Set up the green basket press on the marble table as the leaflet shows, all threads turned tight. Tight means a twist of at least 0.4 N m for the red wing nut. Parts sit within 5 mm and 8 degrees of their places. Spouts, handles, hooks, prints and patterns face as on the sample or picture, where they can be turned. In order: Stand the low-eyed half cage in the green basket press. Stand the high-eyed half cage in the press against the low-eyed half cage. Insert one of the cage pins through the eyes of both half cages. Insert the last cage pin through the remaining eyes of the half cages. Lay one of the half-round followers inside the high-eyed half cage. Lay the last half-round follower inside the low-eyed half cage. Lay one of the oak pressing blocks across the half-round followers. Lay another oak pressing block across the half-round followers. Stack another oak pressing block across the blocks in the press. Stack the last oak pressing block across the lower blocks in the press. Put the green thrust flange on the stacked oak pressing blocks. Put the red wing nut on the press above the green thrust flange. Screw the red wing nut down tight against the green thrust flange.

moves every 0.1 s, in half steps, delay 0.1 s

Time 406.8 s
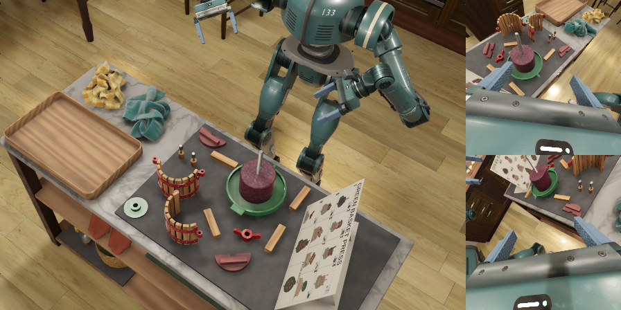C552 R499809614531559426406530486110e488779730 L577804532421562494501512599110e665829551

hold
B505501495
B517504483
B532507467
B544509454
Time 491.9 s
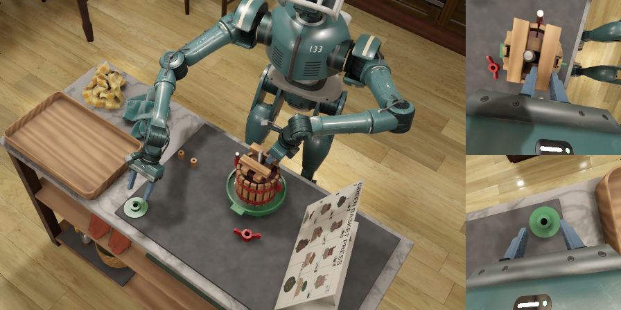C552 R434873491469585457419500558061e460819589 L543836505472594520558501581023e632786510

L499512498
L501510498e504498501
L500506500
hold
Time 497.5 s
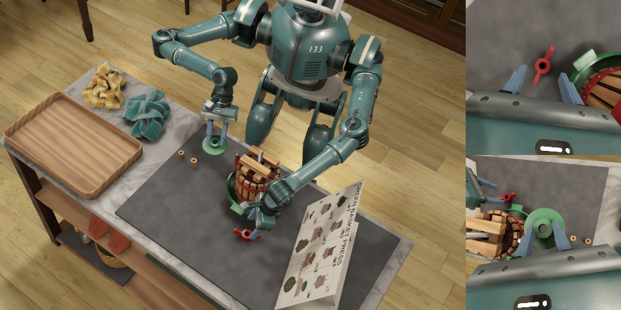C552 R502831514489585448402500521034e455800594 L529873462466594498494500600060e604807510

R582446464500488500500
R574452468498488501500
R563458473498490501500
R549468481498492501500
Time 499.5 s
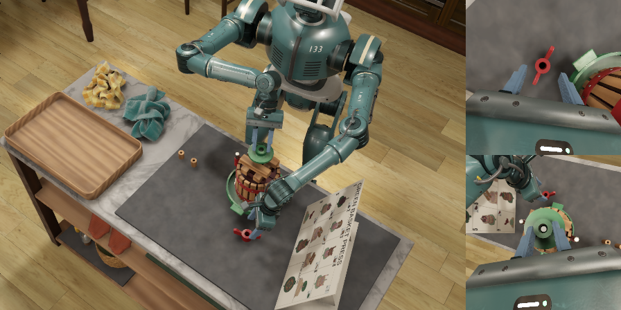C552 R534826503495585447401500510034e475795573 L529873462466594498494500600060e603807510

R500526500
R500524500
R500520500
R498512501
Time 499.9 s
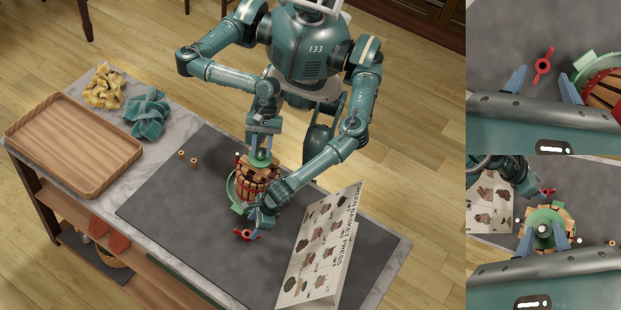C552 R534832503495585447401500511034e474798573 L529873462466594498494500600060e603807510

R498506501
hold
R500500500
hold
R500502500500500500513 L500504500
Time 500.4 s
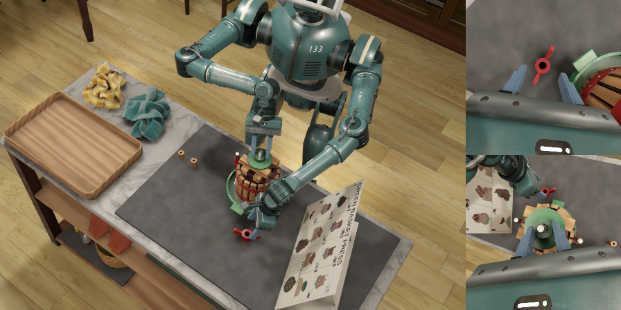C552 R534833503495585447401501510034e474799573 L529873462466594498494500600060e603807510

L496518499
L491536498500498500500
L489544499
L489540499
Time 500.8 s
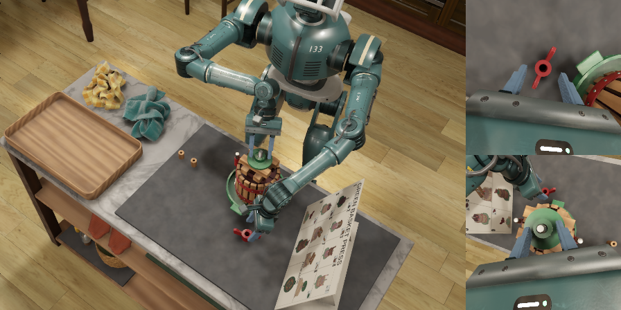C552 R533833503495585447401501510047e474799573 L528878461466594498494500600060e601809511

L489536499
R500498500 L492530500
R500482500 L496516499
R501464502 L499504498501500502460
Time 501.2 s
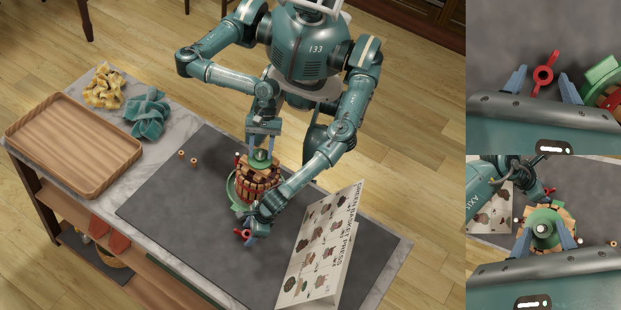C552 R533833503495585447401501510047e474799573 L526886461466594498494500600060e596815513

R501452502 L501500502501500502460
R501448502 L500500500500500500460
R501456502 L500500500499500498460
R501468502 L500500500500500500460
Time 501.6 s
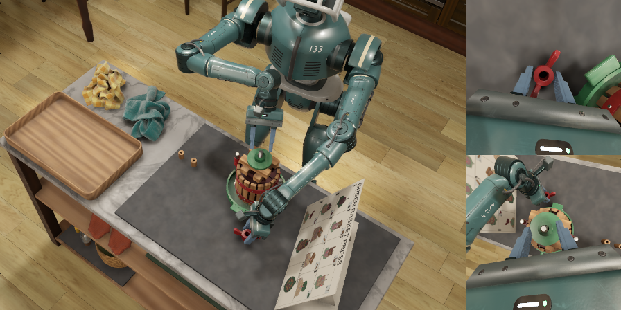C552 R533822504495585447401501511047e475794573 L526886461466594498493500600035e596816513

R500484500 L500500500
hold
R500500500
hold
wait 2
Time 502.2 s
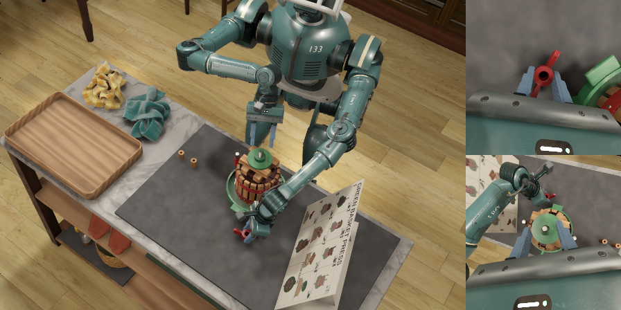C552 R534819504495585447401501511047e476792573 L526886461466594498493500600033e596816513

hold
R502500499
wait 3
R485502514502500499500 L500482500
R466504529504500501500 L500460500500498500500
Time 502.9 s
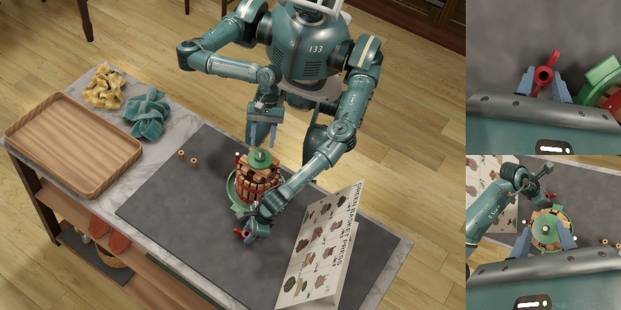C552 R534819504495585447401501511047e476792573 L526886461466594498493500600033e596816513

R445506550506500500500 L499432498500492500500
R430508564508500498500 L500414500500486500500
R421512570510502497500 L502402501500482500500
R418512573512500499500 L502398501500482500500
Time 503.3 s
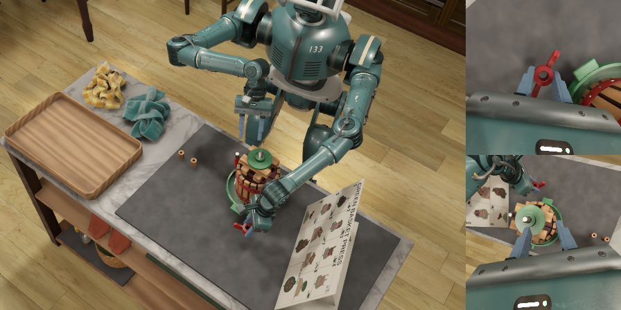C552 R520821515495587451401501511047e462795586 L526870461466594495486500599033e602804511

R418512573513500501500 L502396499498482501500
R416512574510500499500 L501396504500480500500
R418512573510500499500e452510593 L503398510500480500500
R420512573510500499500 L505400519500480500500e517434510
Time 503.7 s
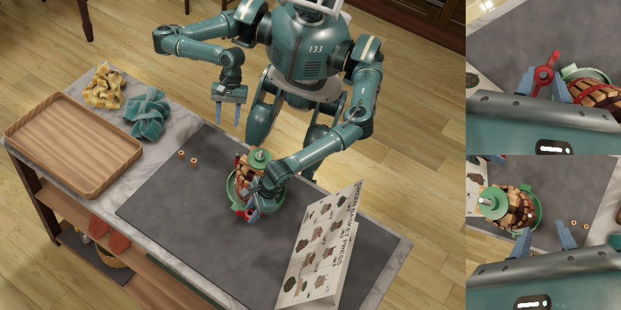C552 R504823530496590458401500511047e452797599 L527850462467594491473500596033e605794511

R428510566510500499500 L511408532500478500500e528432511
R438508555510500499500 L516416547500478500500e538436511
R455506541 L521430563500478500500e545438513
R470504527504500501500 L524442574500478500500e548442516
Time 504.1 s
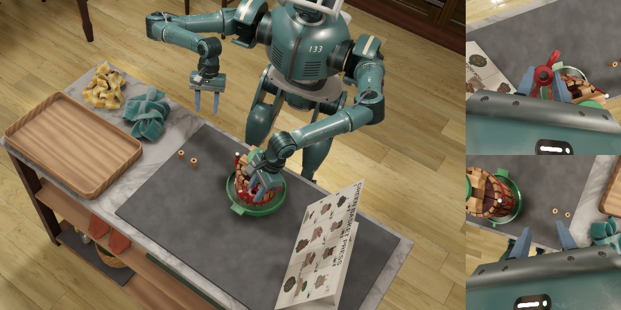C552 R488825544497593464401500511047e445799619 L529830469469594486458500591033e611779513

R485502512 L526456584500480500500e549446520
R495500503 L527468588501482502500e545452521
L525476580501482502500
R500500500 L522484567502484499500
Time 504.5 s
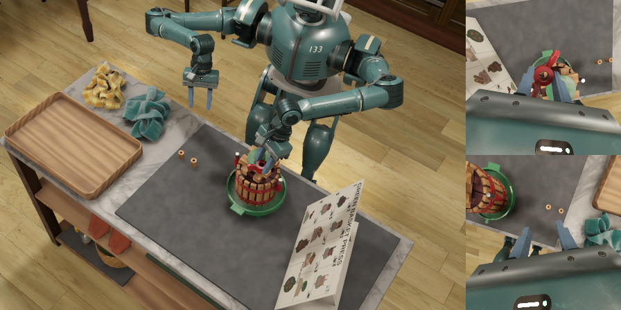C552 R484826548496594466401500511047e444800624 L535819489471594480443500582033e623765518

L515494548502490499500
L508502531500494500500
L504504515500496500500
hold
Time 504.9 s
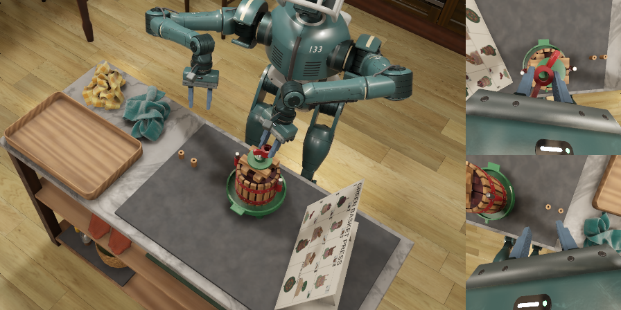C552 R484826548496594466401500511047e444800624 L538818498473594478437500578033e626762520

hold
hold
L490502511
L481504522
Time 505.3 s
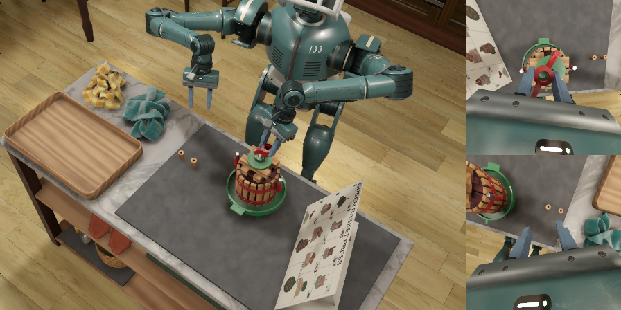C552 R484826548496594466401500511047e444800624 L537819500473594478436500577033e625762520

L481508522
L488512516
L494514508
L497514503
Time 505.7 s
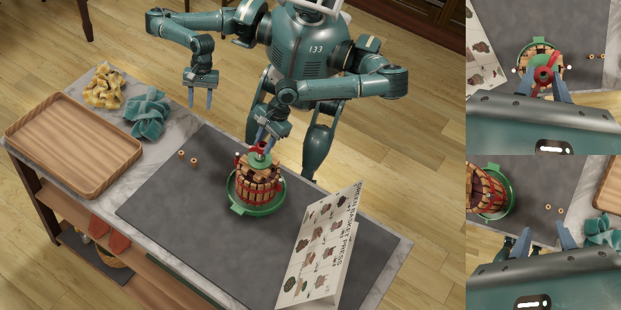C552 R484826548496594466401500511047e444800624 L534822503474594478436500577033e622762520

L500512500
L502510499
hold
L500500500
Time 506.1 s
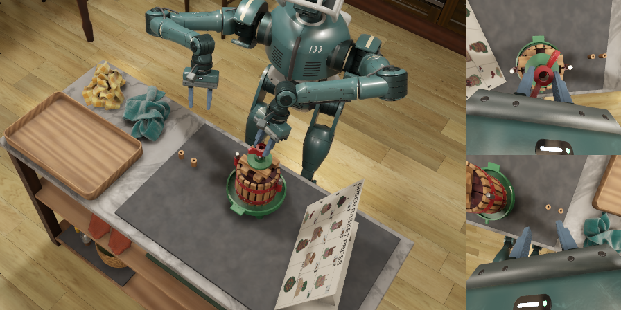C552 R484826548496594466401500511047e444800624 L534824503474594478436500577033e622763520

hold
hold
L501500502502508499500
L499502502502524499500
L500504500500534500500
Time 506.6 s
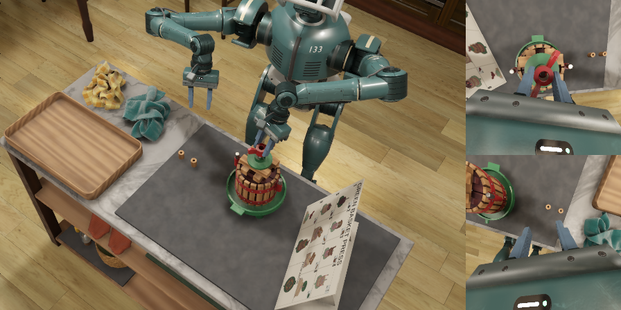C552 R484826548496594466401500511047e444800624 L534824503472594482443499582033e623765518

L500504500498538501500
L500506500500538500500
L500506500500538500500
L501504502500538500500
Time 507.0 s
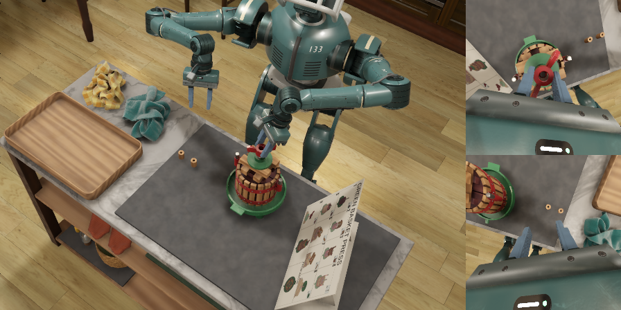C552 R484826548496594466401500511047e444800624 L534824503468594489465499594033e625768516

L501504502500536500500
L501504502500528500500
L500504500500514500500
hold
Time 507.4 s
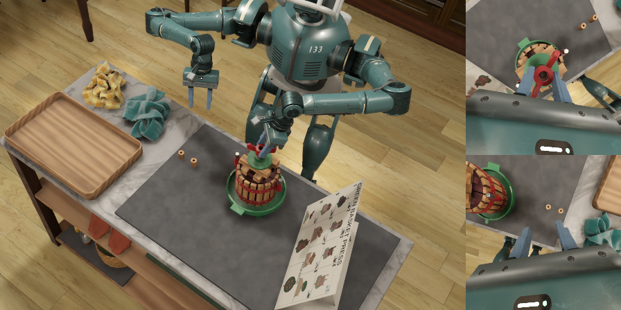C552 R484826548496594466401500511047e444800624 L534824503466594497488499599033e626772514

hold
L500498500
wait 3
L500500500500500500511
hold
hold
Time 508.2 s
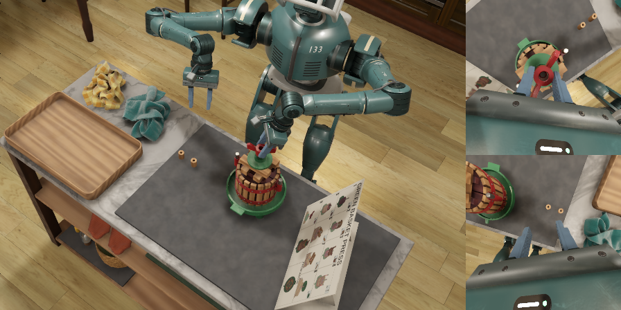C552 R484826548496594466401500511047e444800624 L534824503466594497489499599043e626773514

hold
L500502500500500500540
L500504500500500494540
L500506500501500487535
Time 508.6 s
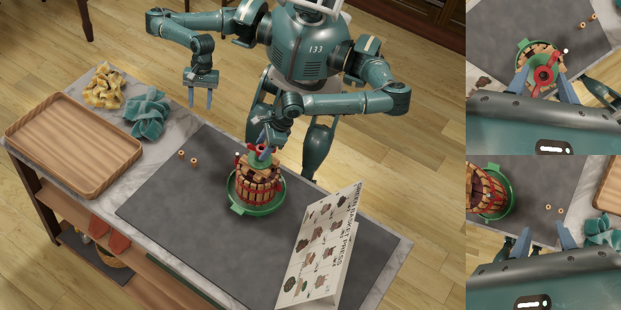C552 R484826548496594466401500511047e444800624 L534825503468595497489499599062e625773514

L500504500503500479500
L502502501505500470500
L502500501504500468500
L501498502503500472500
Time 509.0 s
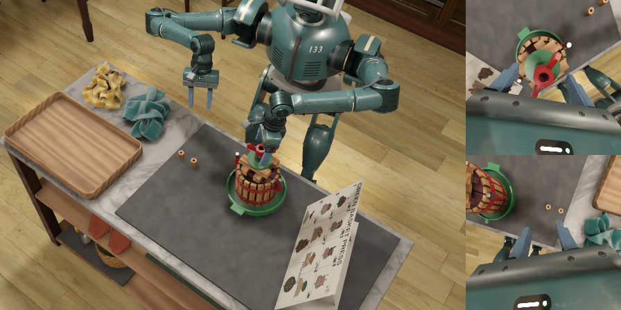C552 R484826548496594466401500511047e444800624 L534825504484599500489499599088e618771515

L500498500503500479500
L500500500500500485500
L485498514500500492500
L464494530
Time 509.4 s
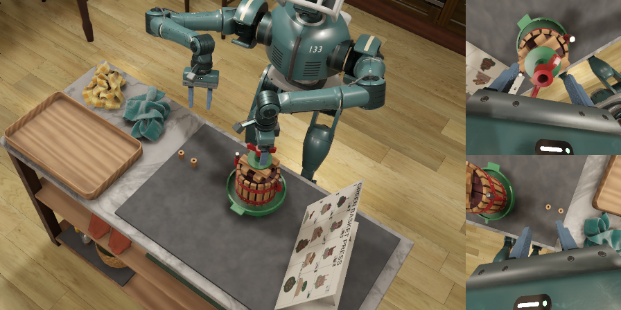C552 R484826548496594466401500511047e444800624 L533825505499600501489499599088e606770518

L451494542
L448498547
L469500556
L497500569
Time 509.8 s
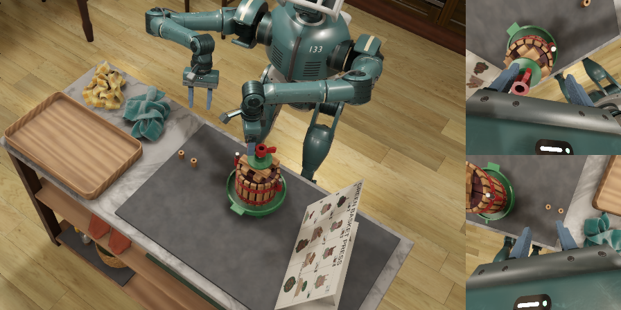C552 R484826548496594466401500511047e444800624 L523824515500600501488499599088e597769521

L529498565e532474502
L554498548e555474496
L569500519e567484489
L574502489e573496485
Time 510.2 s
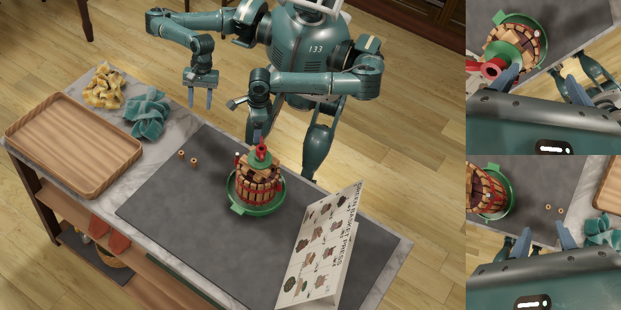C552 R484826548496594466401500511047e444800624 L533824525499600501489499599088e608764521

L560502460
L540502438502498499500
L508502430
L479504429
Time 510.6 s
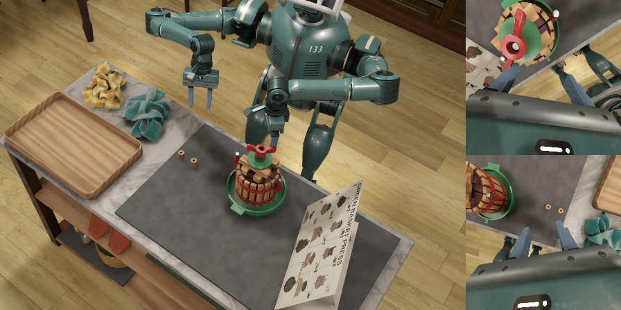C552 R484826548496594466401500511047e444800624 L542824516499600502488498599088e617766518

L451504447
L432502470
L428500502498500501500
L434500532
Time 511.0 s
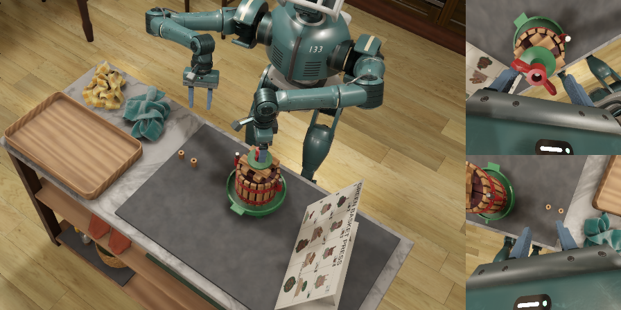C552 R484826548496594466401500511047e444800624 L531825506500600502488498599088e606770518

L455500557
L479500572e486482516
L512500569e517474508
L541500562
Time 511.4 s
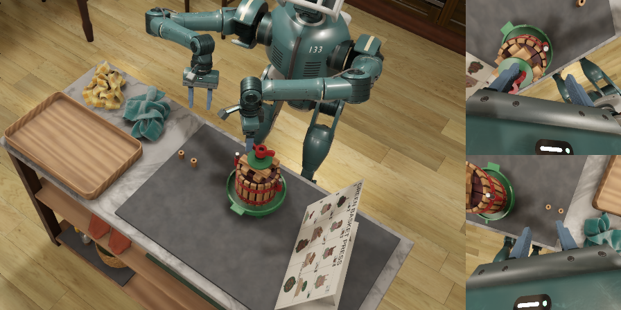C552 R484826548496594466401500511047e444800624 L524825519500600501488499599088e597769522

L561500536
L572500508
L568500476502498499500
L555502450
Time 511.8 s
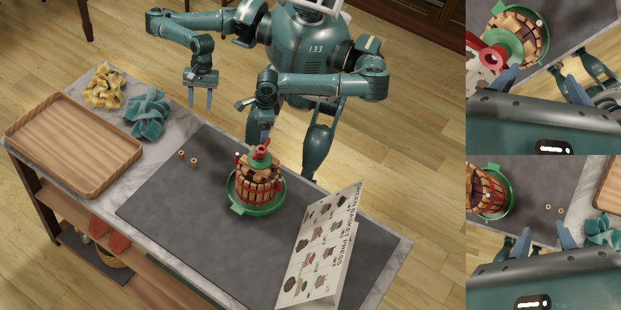C552 R484826548496594466401500511047e444800624 L539825523499600501487499599088e613765519

L526504433
L497504426
L477502442
L463502468
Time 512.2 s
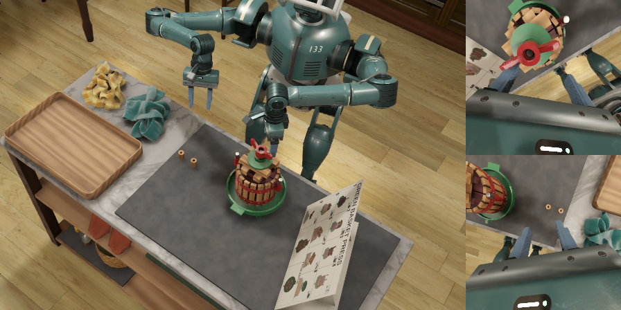C552 R484826548496594466401500511047e444800624 L540826509499600502487498599088e614769517

L470500489
L487500497
hold
hold
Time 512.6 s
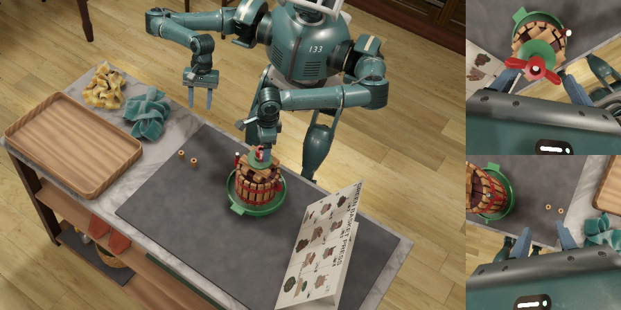C552 R484826548496594466401500511047e444800624 L536826508500600502487498599088e610770517

L474500496498486501500
L449500495498470501500
L433500503500466500500e433500522
L430502518500466500500e431498528
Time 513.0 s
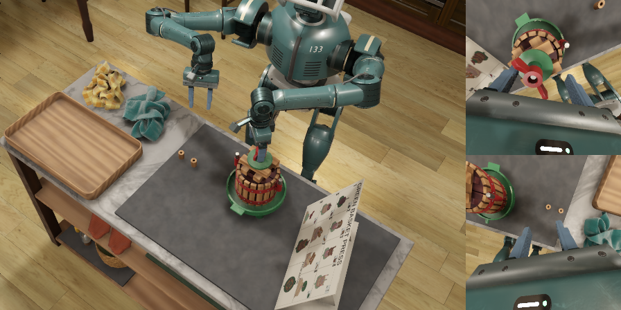C552 R484826548496594466401500511047e444800624 L529826507500600501473499596088e604770518

L444500537498466501500
L464500553499466502500
L490500558501468502500
L516500552500468500500
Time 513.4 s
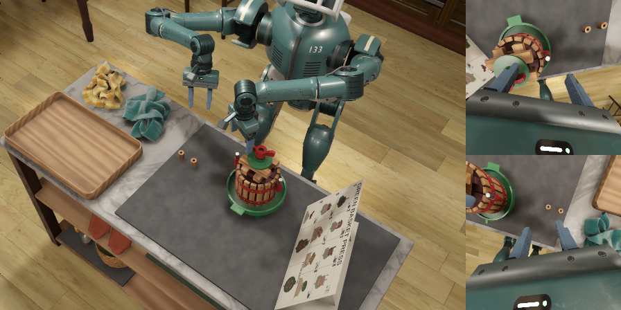C552 R484826548496594466401500511047e444800624 L519826516499600501448499586088e593769524

L538500534500466500500
L553500511500466500500
L556502483500466500500
L550502460500466500500
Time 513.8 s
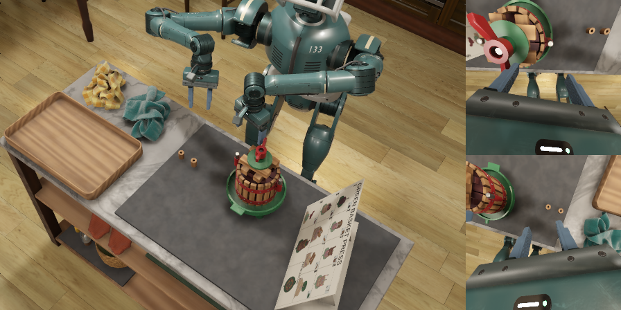C552 R484826548496594466401500511047e444800624 L527826521499600501428499570088e600764524

L534502440502466499500
L516502426502464499500
L490502422499464498500
L466502426499466498500
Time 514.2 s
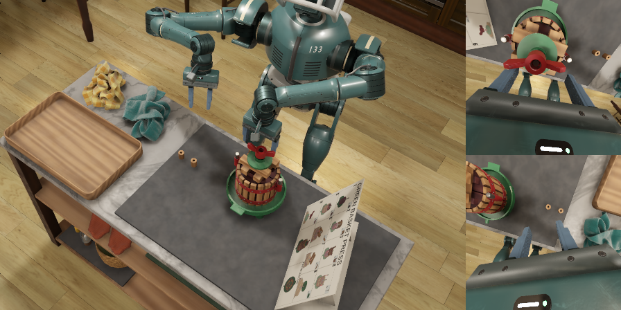C552 R484826548496594466401500511047e444800624 L532826506499600501411499545088e605766521

L446502444500466500500
L433502464498468501500
L430502492498468501500
L436500515498466501500
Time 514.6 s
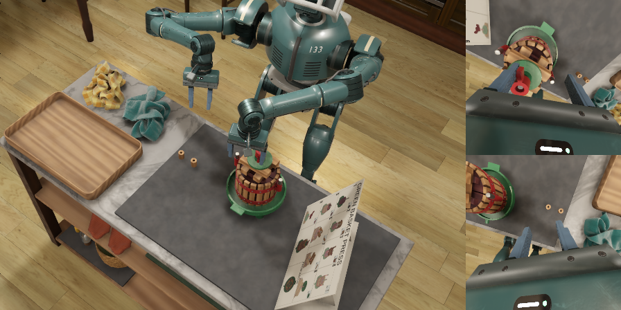C552 R484826548496594466401500511047e444800624 L521827497500600502403499524088e592771523

L455500534498466501500
L475500548501466502500e489480520
L503500551501466502500e519464508
L528500544500466500500
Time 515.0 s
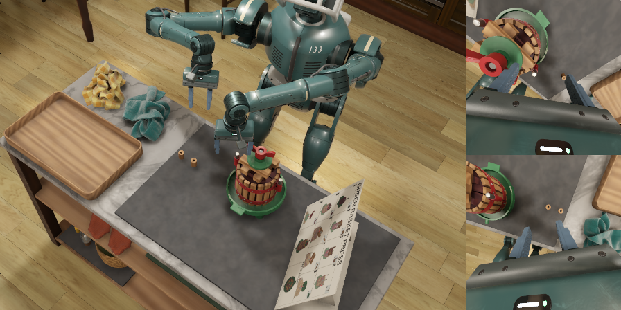C552 R484826548496594466401500511047e444800624 L513827506499600501400499494088e585769528

L551500528500466500500
L564500508500466500500
L568500482500466500500
L564502461500466500500
